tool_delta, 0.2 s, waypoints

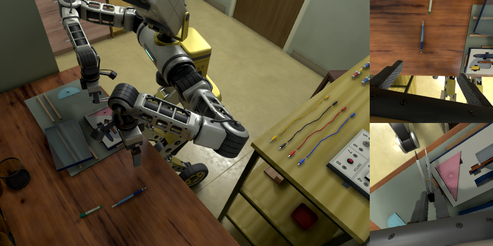R -300 848 798, 0 100 0, 35 0 -94, 14. L -104 682 451, 0 100 0, -47 0 88, 110. Base. Camera 1586, 7 77 63, 100 -9 0

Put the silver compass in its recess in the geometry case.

R502529500500500465495 L500500500500500500500 B500500500
